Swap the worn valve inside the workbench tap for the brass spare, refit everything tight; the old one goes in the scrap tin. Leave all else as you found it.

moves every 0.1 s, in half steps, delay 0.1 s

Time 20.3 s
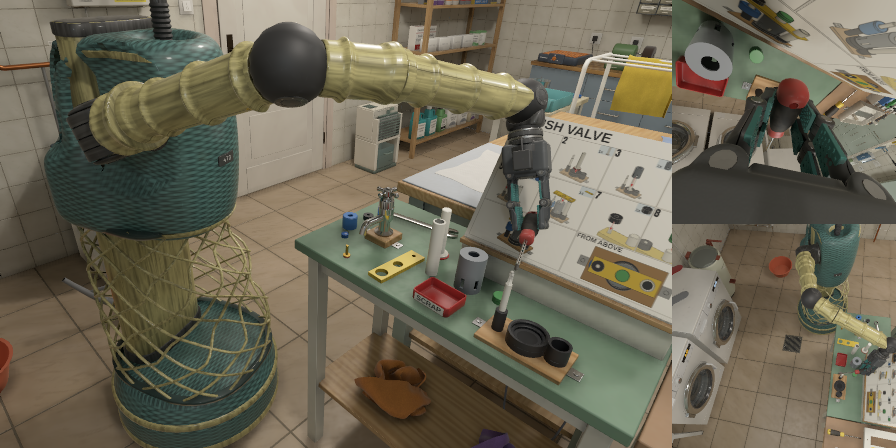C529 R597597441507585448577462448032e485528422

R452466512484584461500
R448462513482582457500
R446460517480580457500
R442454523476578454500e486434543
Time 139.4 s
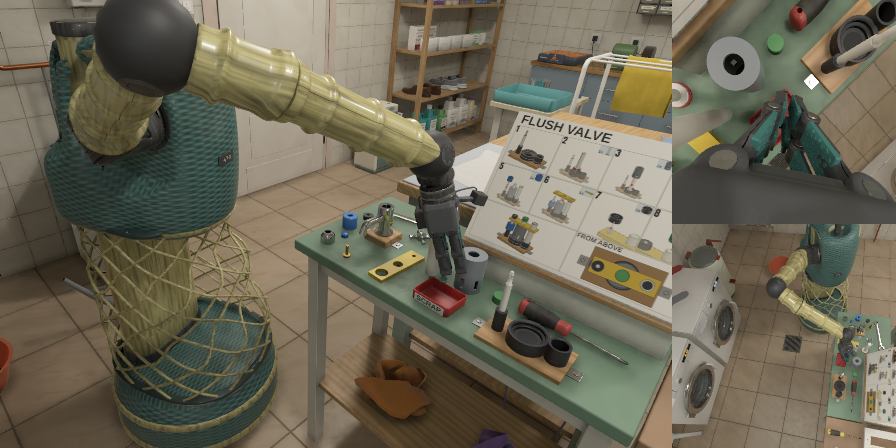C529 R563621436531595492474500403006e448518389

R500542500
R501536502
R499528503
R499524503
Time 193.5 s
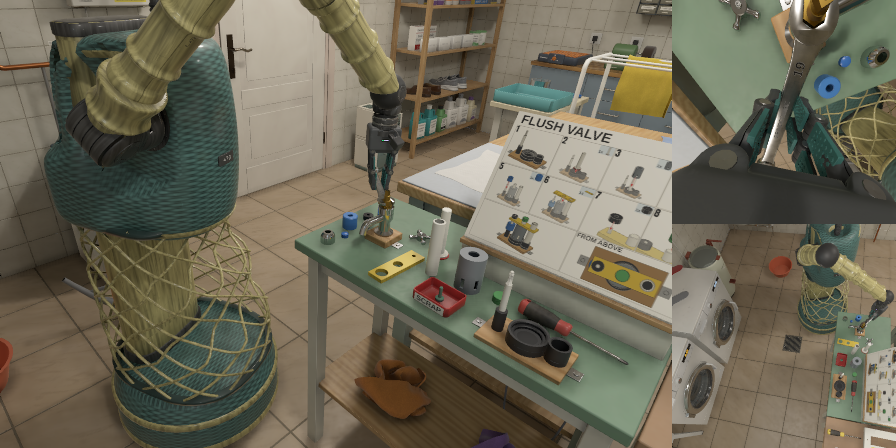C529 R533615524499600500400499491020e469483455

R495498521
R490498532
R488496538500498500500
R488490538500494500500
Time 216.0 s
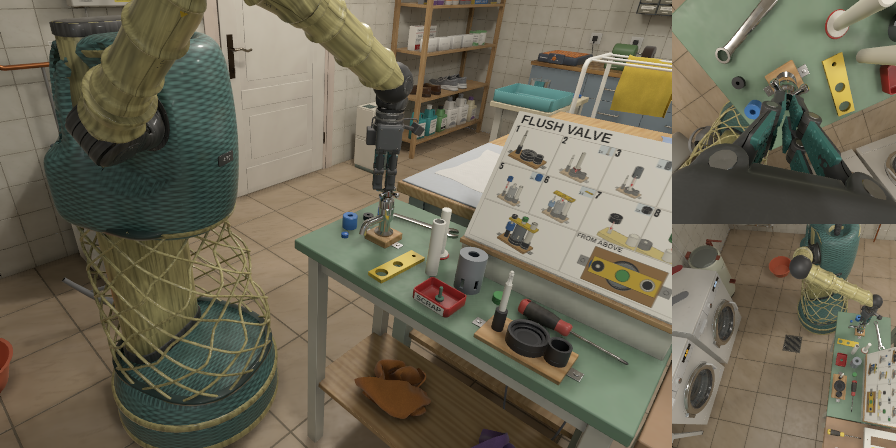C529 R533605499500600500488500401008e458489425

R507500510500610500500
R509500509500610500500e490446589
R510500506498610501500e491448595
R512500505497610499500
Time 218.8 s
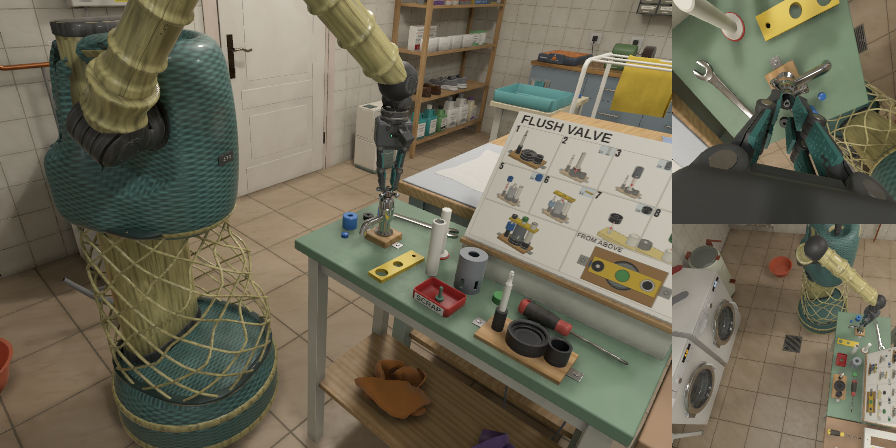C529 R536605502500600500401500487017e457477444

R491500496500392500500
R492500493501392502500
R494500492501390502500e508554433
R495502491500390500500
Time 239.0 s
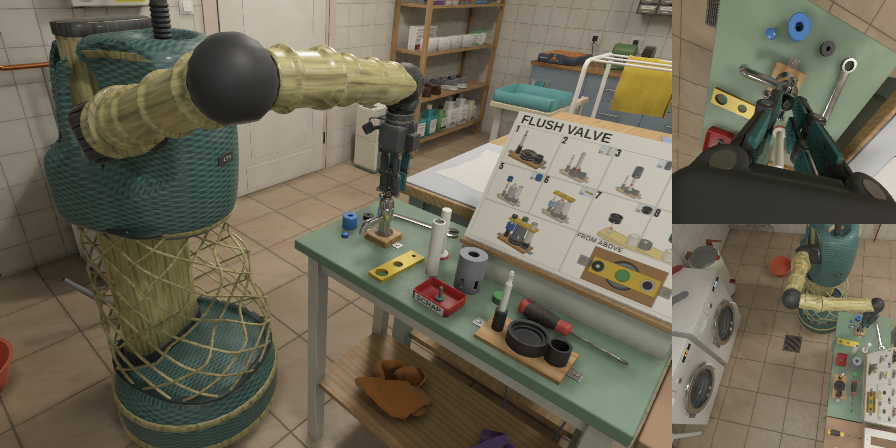C529 R538605497500600500553500585017e469529400

R501500511500396500500
R499500512500396500500e512532498
R499500512499394498500e512534498
R497502511500394500500
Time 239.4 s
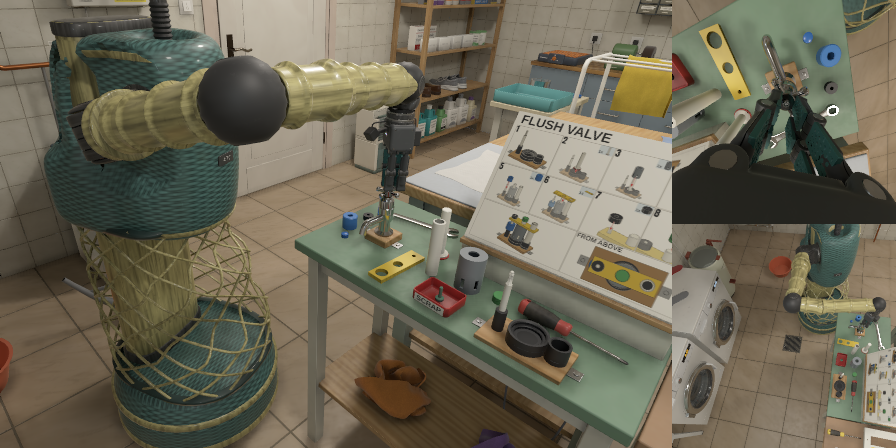C529 R539605499500600500478500598017e472536400

R494502510500398500500
R497502506500432500500
R499500503500472500500
hold
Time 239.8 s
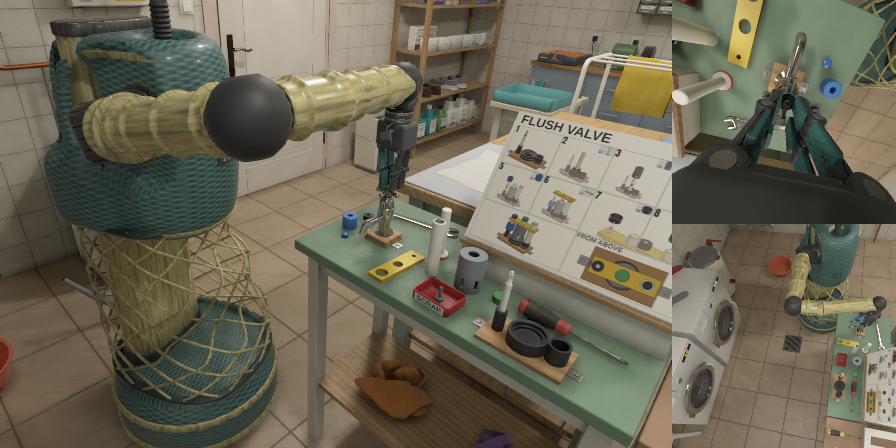C529 R538605501500600500426500568017e473541400

hold
R498500501500502500490
hold
hold
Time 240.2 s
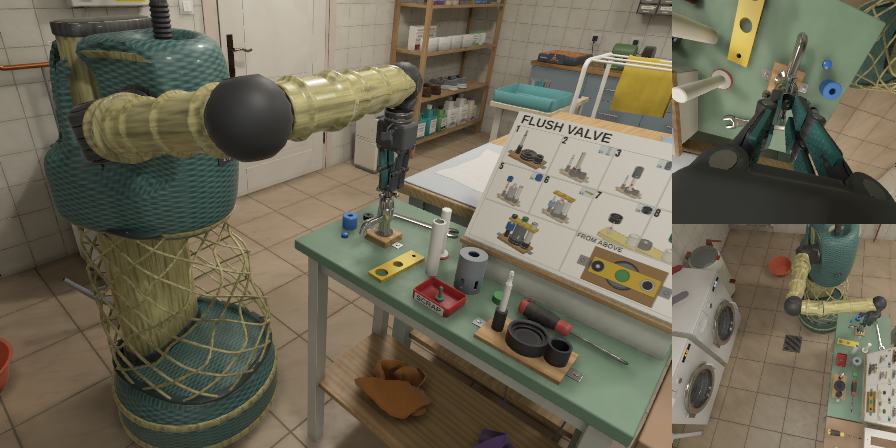C529 R538605501500600500426500567009e473541400

hold
R500500500500500500497
hold
hold
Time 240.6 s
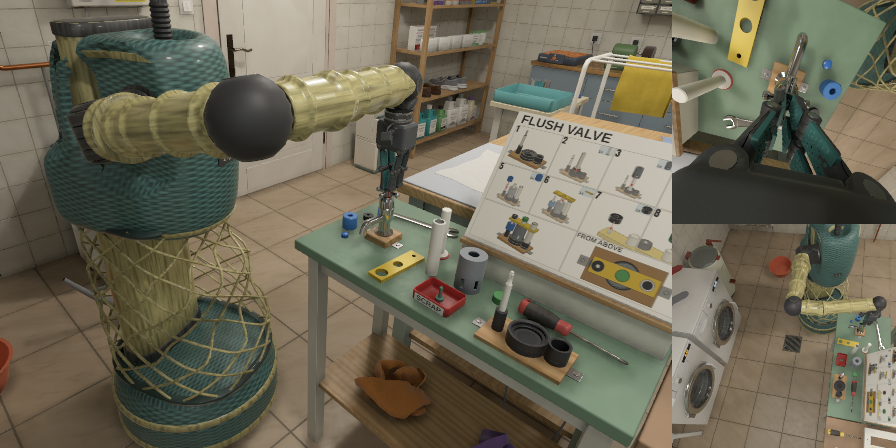C529 R538605501500600500426500567008e473541400

R502498499500520500500
R501498497500542500500
R502498495500570500500
R503498492500592500500e494482501
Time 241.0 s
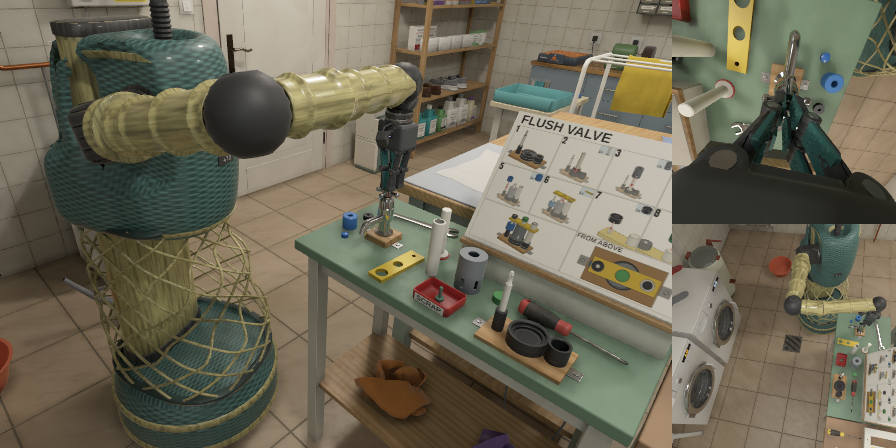C529 R539605500500600500442500582008e473540400

R502498490498604501500
R499498489498606501500
R497498490500604500500
R494498489500604500500
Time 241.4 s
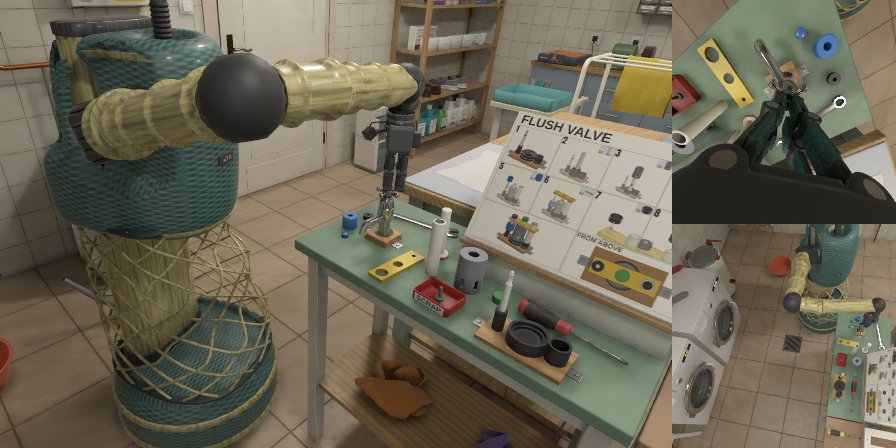C529 R539605498500600500515500599008e471535400

R494498492498606501500
R492498493498606501500
R490498494500604500500
R489500497500604500500e487470505
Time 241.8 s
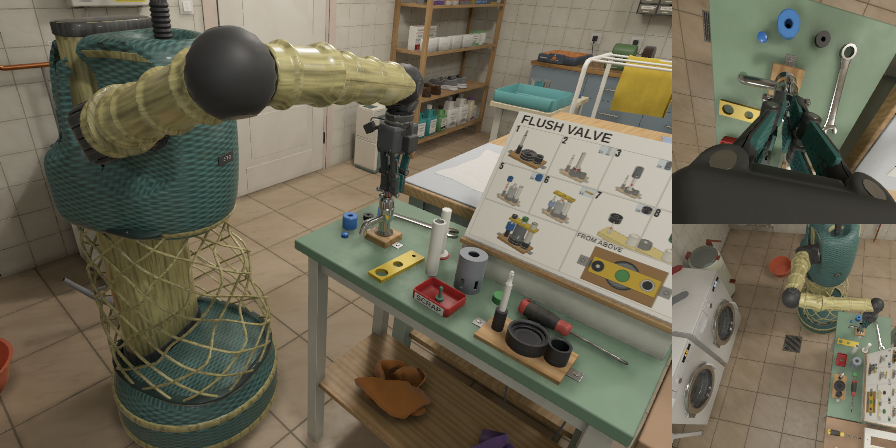C529 R538605496500600500581500559008e468528401

R488498499500604500500e489470508
R488498499501604502500
R488498504501604502500
R489498506498606501500
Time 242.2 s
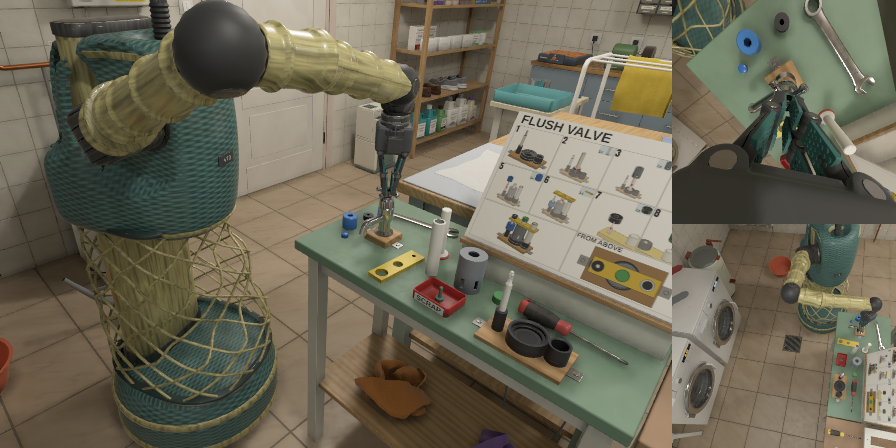C529 R535606496500600501599500484008e465521402

R490498507498606501500
R491498509500604500500
R493498508500604500500
R494498510500604500500
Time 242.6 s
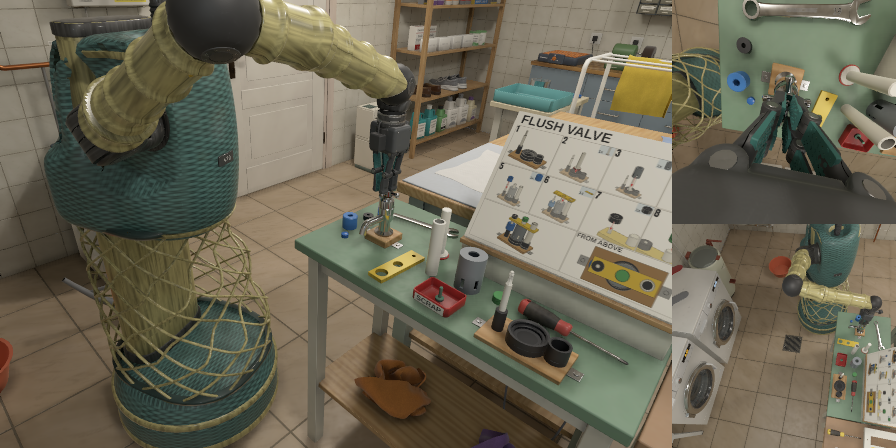C529 R533606497500600500558500419008e463511407

R497498511500604500500
R499498512500606500500
R502500512500610500500
R504500512500610500500
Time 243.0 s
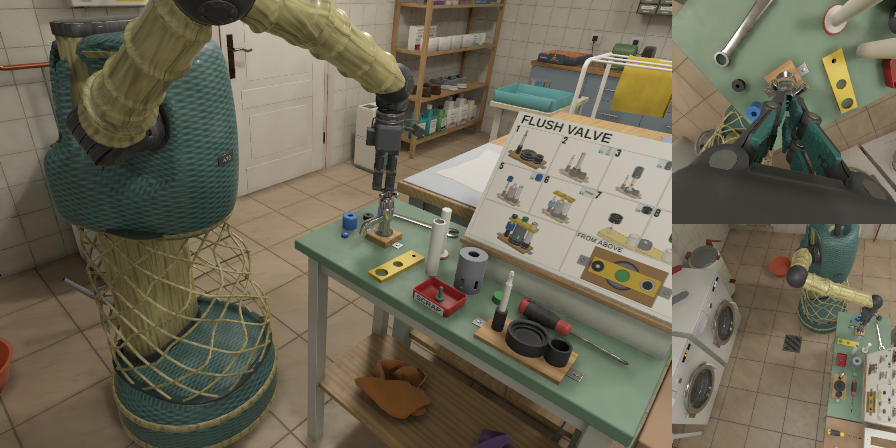C529 R533606499500600500482500402008e461500415

R506500511500610500500
R507500510500610500500
R508500507500610500500
R509500504500610500500
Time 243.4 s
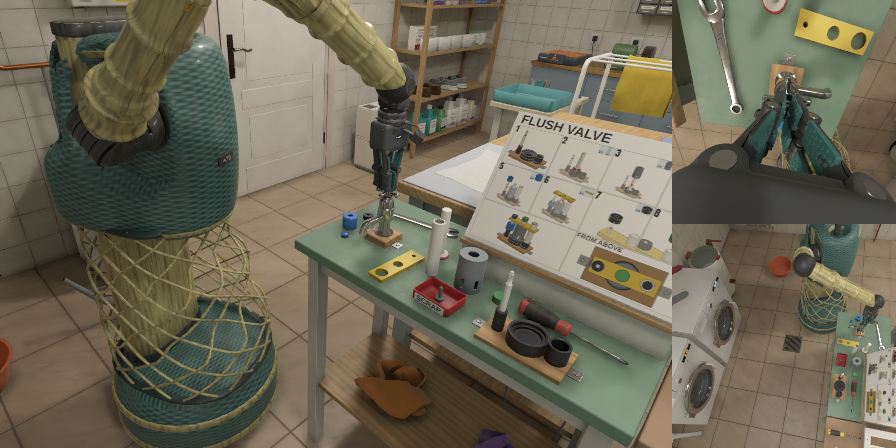C529 R534606501500600501415500447008e460489427

R511500503498610501500
R512500501497610499500
R511500499497610499500
R509500495500608500500
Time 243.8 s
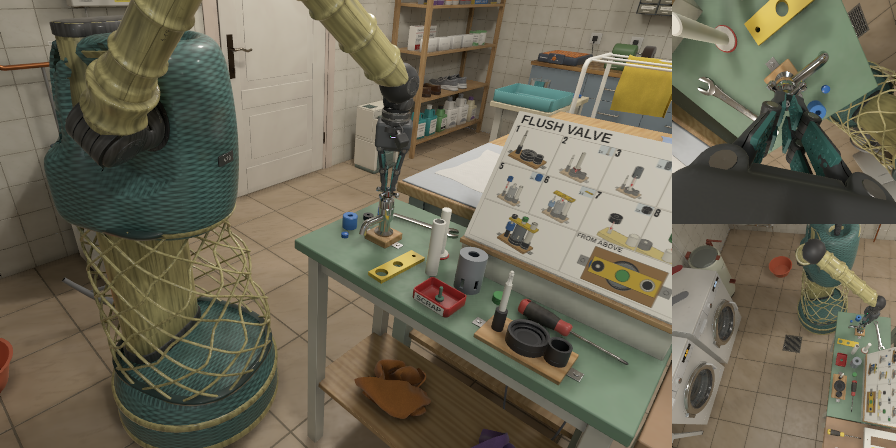C529 R537606502500600500404500527008e458478443

R508500494500598500500
R503500496497560499500
R500500500497520499500
hold
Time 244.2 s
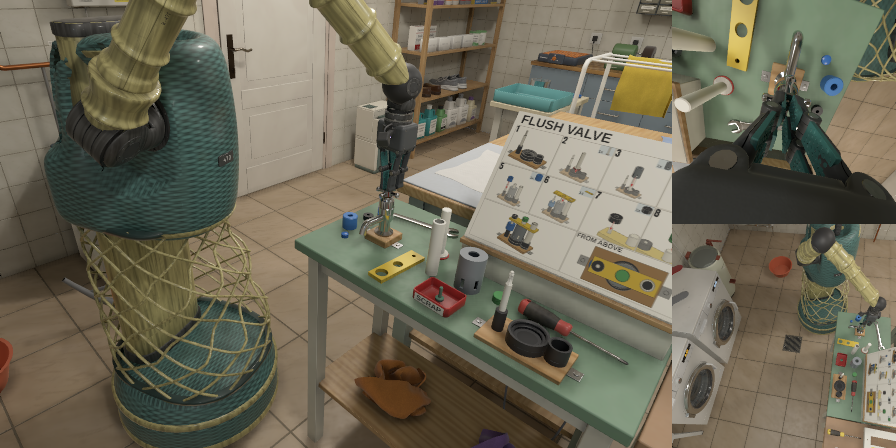C529 R538606501500600500434500575008e456472458

hold
R500498500500498500509
hold
R500498500500500500500
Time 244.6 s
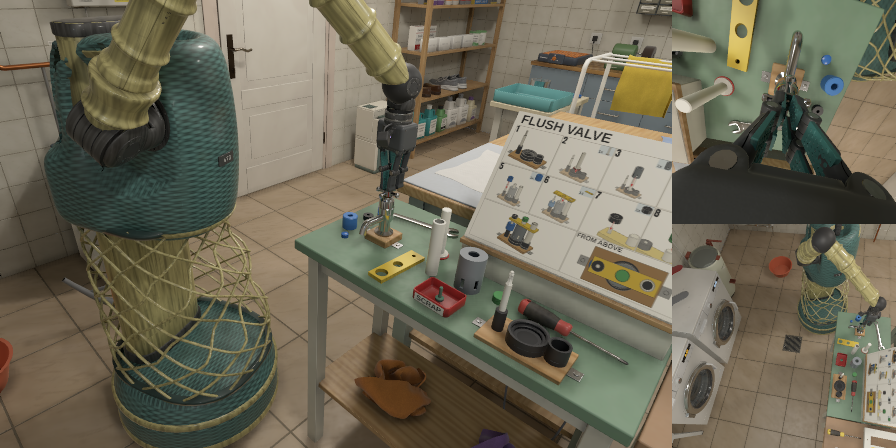C529 R538606501500600500433500575012e456471459

hold
R498500501500496500500
R496500502500478500500
R496498502500456500500
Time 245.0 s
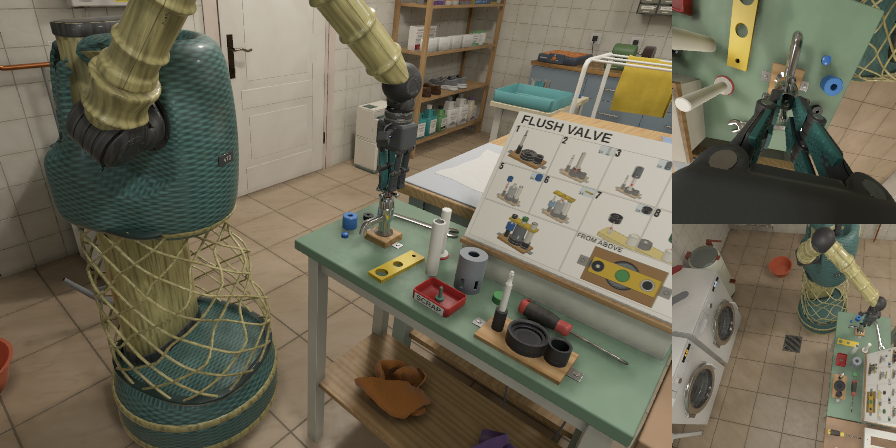C529 R538606501500600500431500573017e456471458

R494498505500426500500
R491500505500402500500
R488502504500392500500
R489500501500390500500
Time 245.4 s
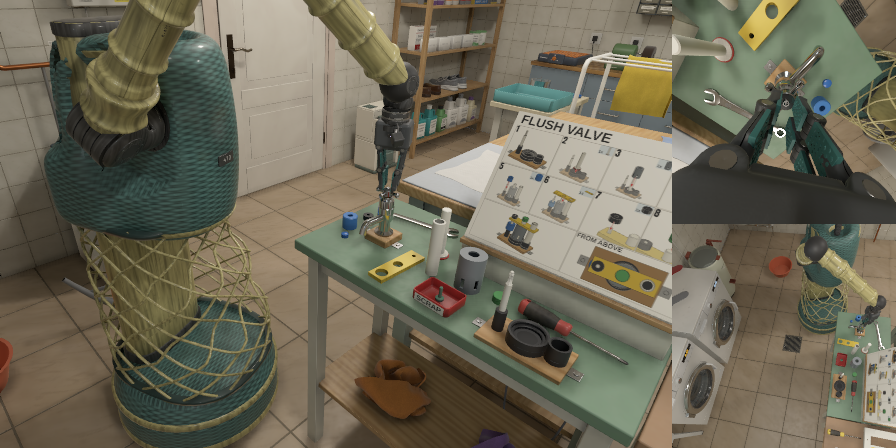C529 R537605502500600500405500531017e457477446

R490500498500390500500
R491500496500390500500
R491500496501390502500
R492500493501390502500
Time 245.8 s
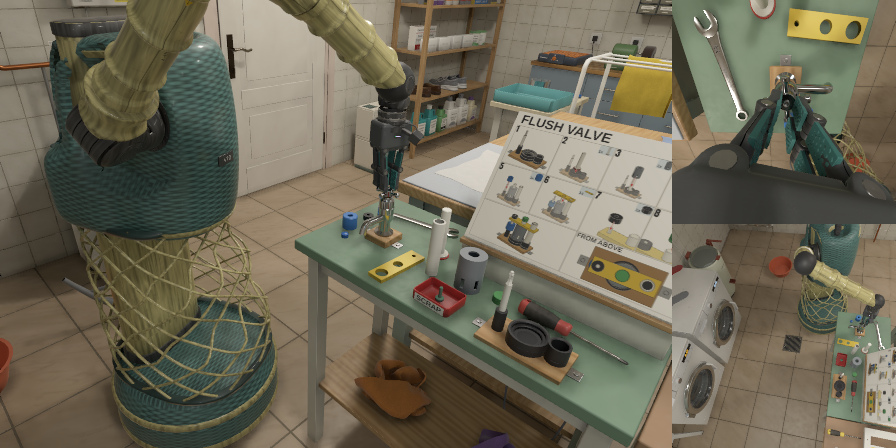C529 R534605501500600500419500442017e459487429

R494500492500390500500
R495500491500390500500
R497502490500390500500
R499502489500392500500
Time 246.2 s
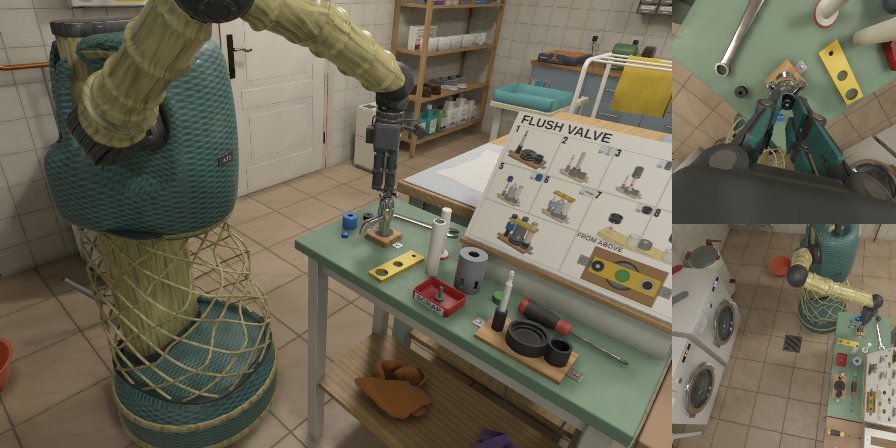C529 R533605499500600500488500401017e461500416

R502500490500394500500
R504500491500394500500
R507500492501396502500
R508500494501396502500
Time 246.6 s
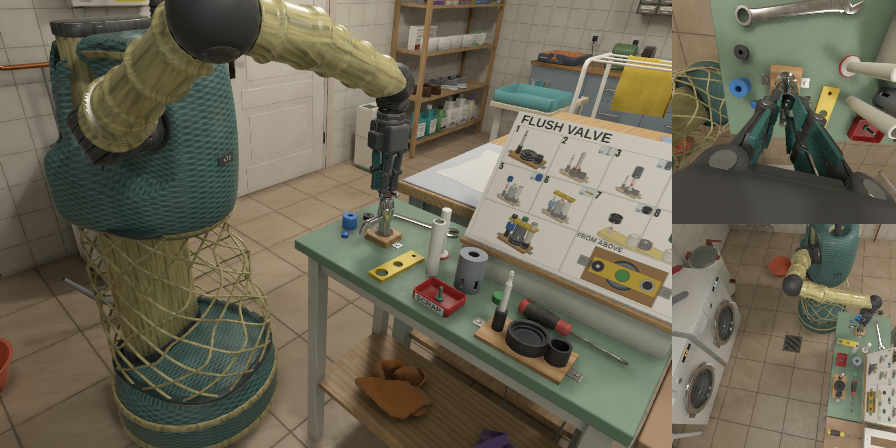C529 R533605497500600500555500417017e463511407

R509500495500394500500
R510502497499394498500
R511500499500396500500
R512500501500396500500
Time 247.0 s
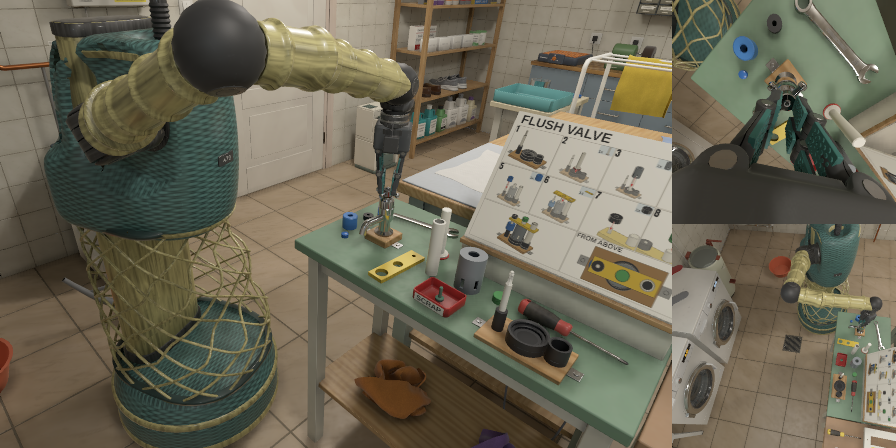C529 R535605496500600500598500481017e465520402

R511500503500396500500
R509500504500394500500
R506500508500394500500
R506502508500396500500
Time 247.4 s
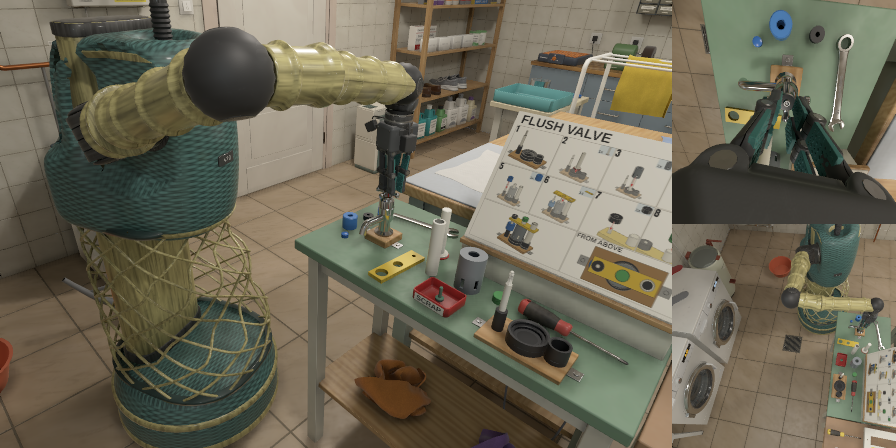C529 R538605496500600500577500564017e468528400

R506500511500396500500
R504500512500396500500
R502500512500396500500
R499500512500396500500
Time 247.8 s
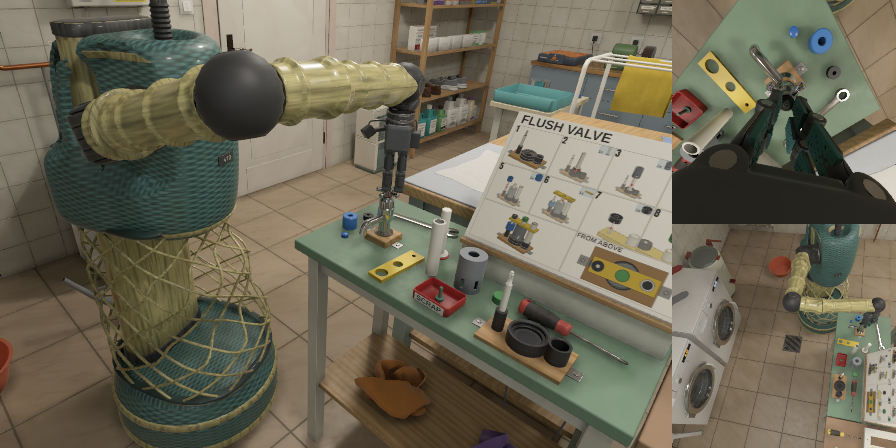C529 R539605498500600500509500600017e471535400

R497502511500394500500
R496502509500394500500e509532495
R495502507500408500500e509532495
R498500505500448500500e505518497
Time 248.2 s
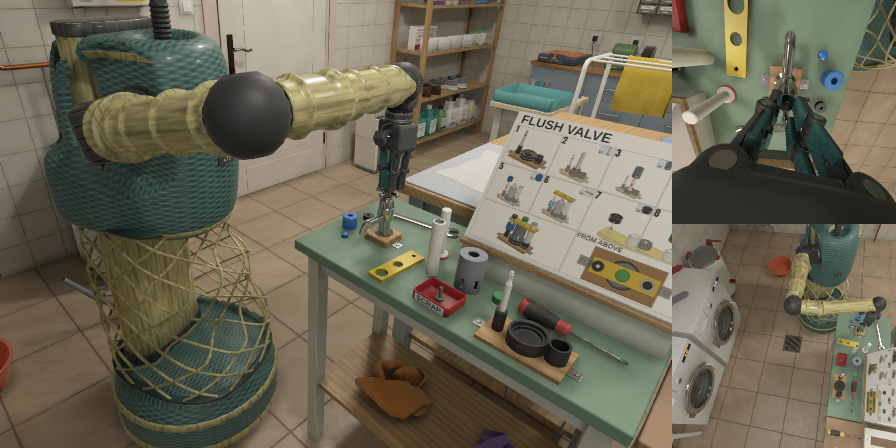C529 R538605500500600500437500577017e473541400

R499500503500484500500
hold
hold
R500500500500500500490
hold
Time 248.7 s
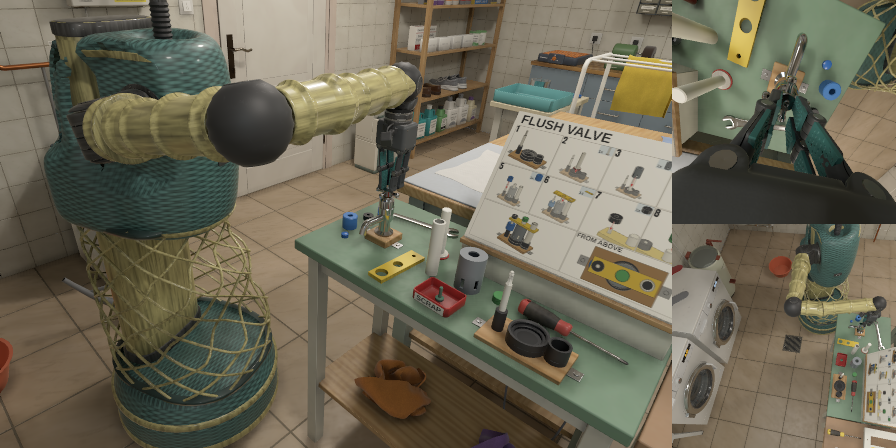C529 R538605501500600500426500567017e474543399

hold
hold
hold
R498500501500500500497
hold
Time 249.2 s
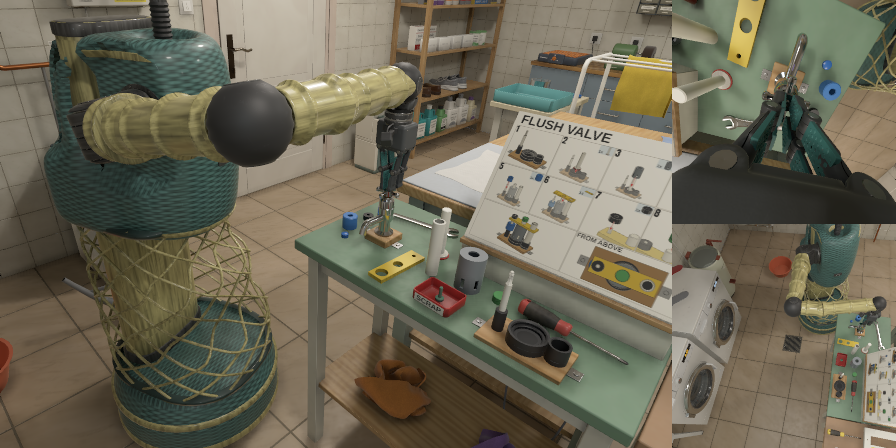C529 R538605501500600500426500567008e474543399

hold
R500500500500520500500
R503500496500544500500
R503500494500570500500
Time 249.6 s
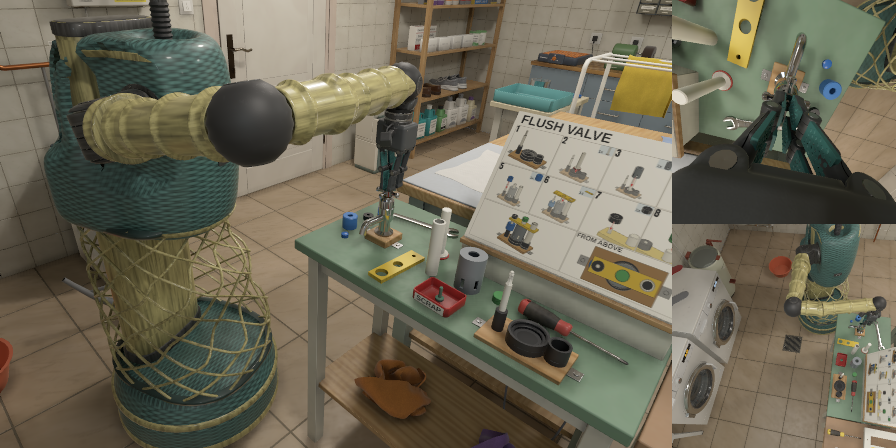C529 R538605501500600500430500571008e474543399

R503500492500592500500
R502500490500604500500
R500500491498606501500
R497500490498604501500
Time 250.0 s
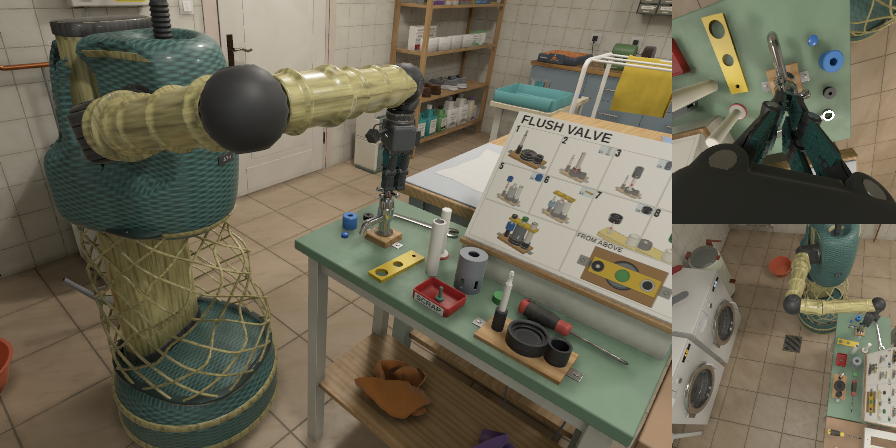C529 R539606499500600501486499599008e472538399

R497500490498604501500
R494500492500604500500e488474502
R492500493500604500500e487474500
R490500494500606500500e488470504
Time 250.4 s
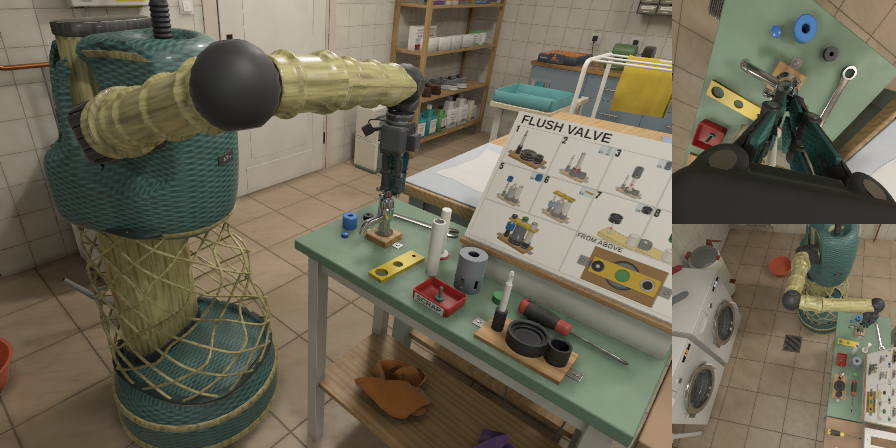C529 R538606497500600500560500580008e469531400

R491500496498606501500
R489500497498604501500
R488500499500604500500
R489500501500604500500
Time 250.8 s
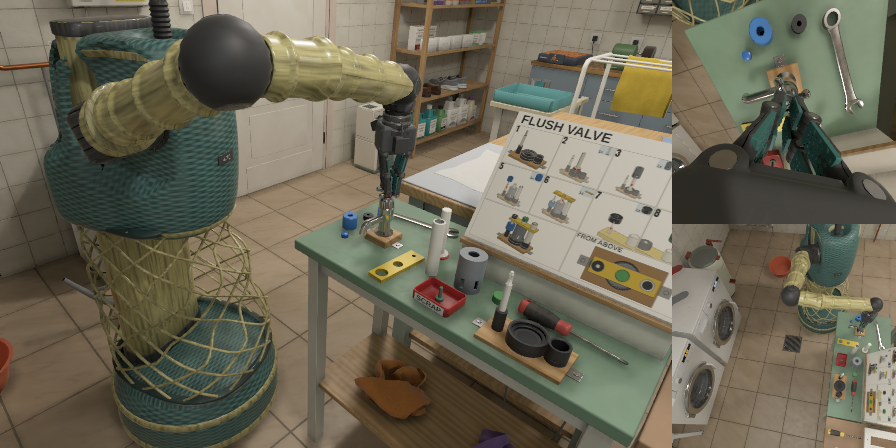C529 R536606496500600500599500513008e466524401

R488500504501604502500
R489500506501606502500
R490500507498604501500
R493500508498604501500
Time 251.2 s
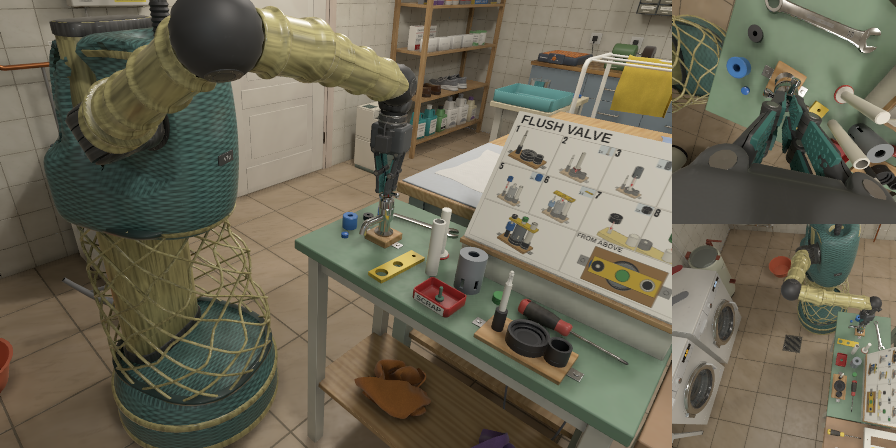C529 R534606496500600501579500439008e464515404

R494500510500606500500
R497500511500606500500
R499500512501606502500
R499500512501608502500
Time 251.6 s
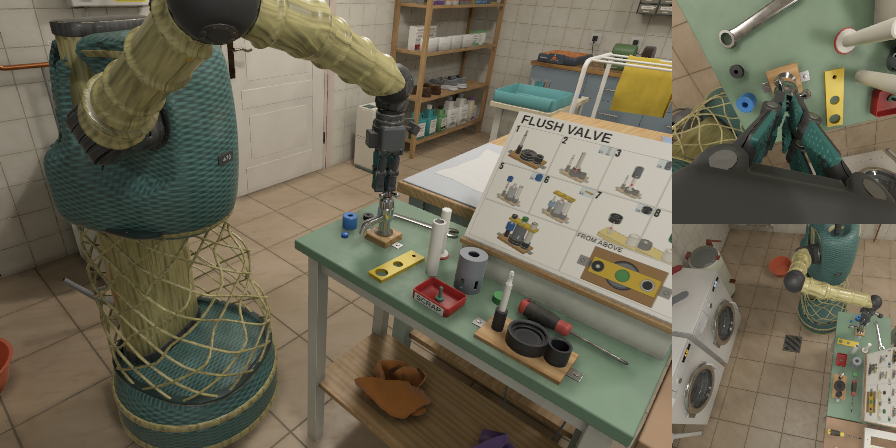C529 R533606498501600500512500401008e462504412

R502500512500610500500
R506500511498610501500
R507500510500610500500
R508500507500610500500
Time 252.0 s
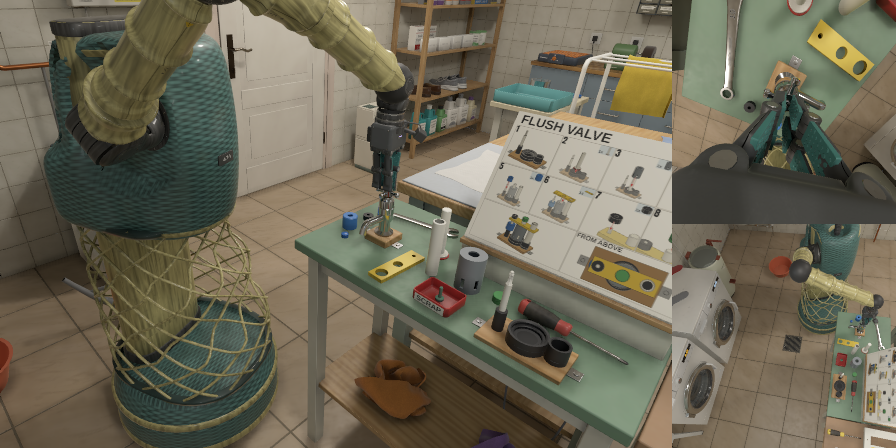C529 R534606501500600500436500423008e461493423

R509500504500610500500
R509500504500610500500
R510500502498610501500
R511500499498610501500
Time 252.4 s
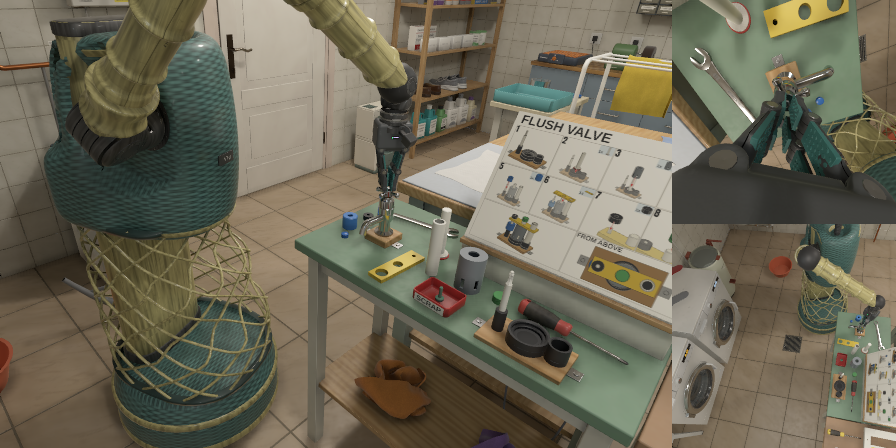C529 R536606502500600501400500496008e459482437

R510500497500610500500
R507500496499600498500
R504500498497560499500
R500500500
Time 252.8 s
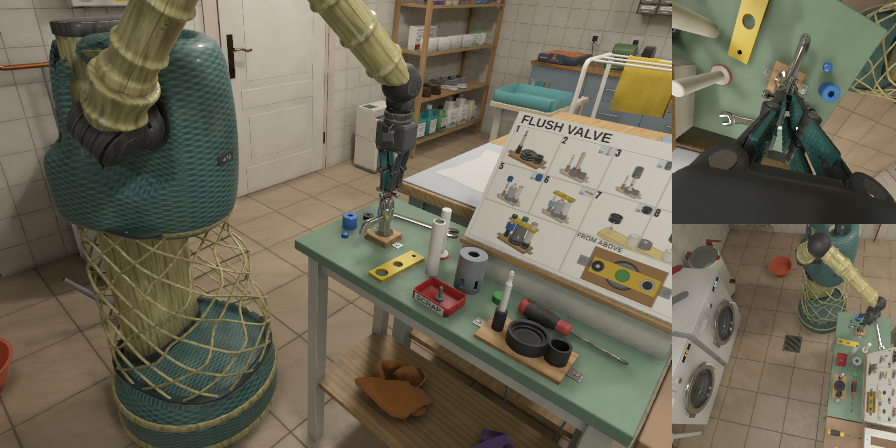C529 R538606501500600501427500569008e457473454

R500500500500502500500
hold
R498500501500498500534
hold
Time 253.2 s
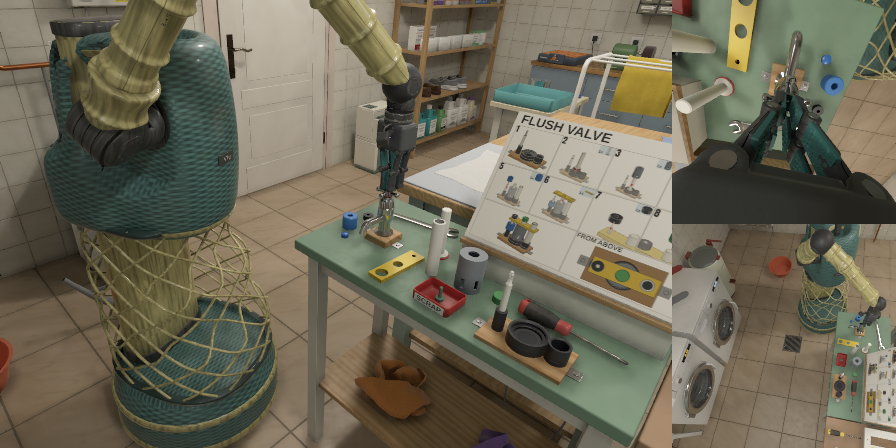C529 R538606501500600500434500575008e456472456

hold
R500502500500500500500
R500498500
R501486502
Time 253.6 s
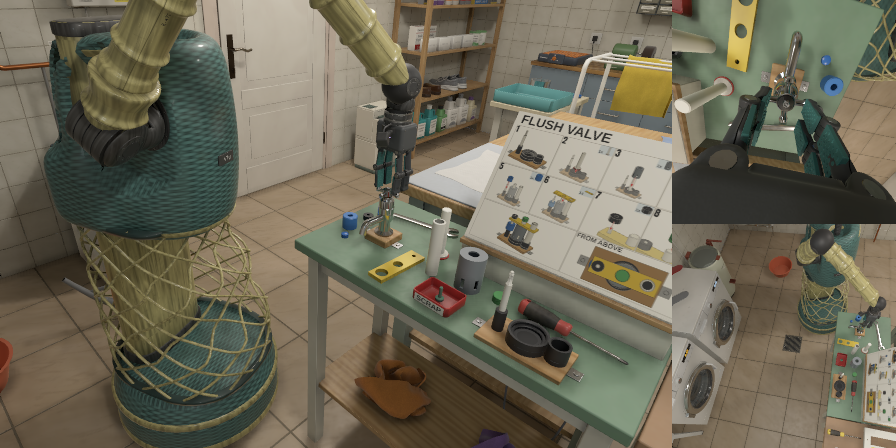C529 R538606501500600500433500575042e456472456

R504474498500496500500
R516466483499478498500
R531466464496456497500
R549476443495430498500
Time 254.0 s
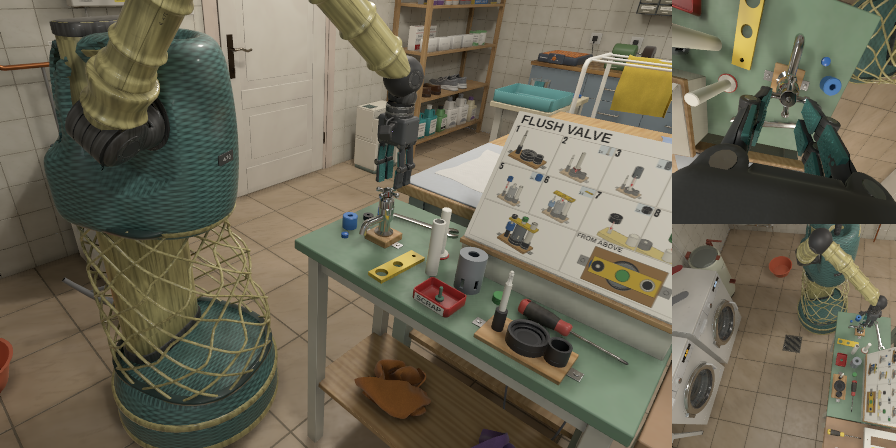C529 R539601500501600500428501570042e454472453

R561490432492410497500
R562502429492404497500
R558506434490402498500
R554506438488400499500
